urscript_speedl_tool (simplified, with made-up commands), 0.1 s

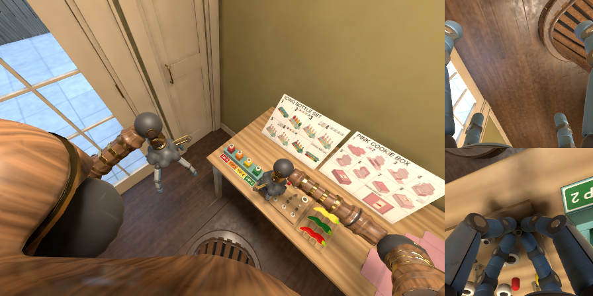R 256 900 314, 0 100 0, 37 0 93, 17, tips 0 -19 179, 18 0 179, 0 17 179, -21 0 179. L -229 666 343, 0 100 -1, 96 0 -29, 195, tips 0 110 179, 110 0 179, 0 -110 179, -110 0 179. Base. Camera 934, 0 83 56, 100 0 0

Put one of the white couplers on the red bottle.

right: speedl(in_tool([-0.005, -0.002, -0.002, -0.04, 0.01, 0.04]), a=5)
right: rq_move(244)
right: set_thumb([0.000, 0.013, -0.001])
right: set_index([-0.022, 0.000, 0.001])
right: set_middle([0.000, -0.022, 0.000])
right: set_ring([0.018, 0.000, 0.001])
left: speedl(in_tool([0.000, 0.000, 0.000, 0.00, 0.00, 0.00]), a=5)
left: rq_move(0)
left: set_thumb([0.000, 0.000, 0.000])
left: set_index([0.000, 0.000, 0.000])
left: set_middle([0.000, 0.000, 0.000])
left: set_ring([0.000, 0.000, 0.000])
set_base([0.000, 0.000, 0.00])
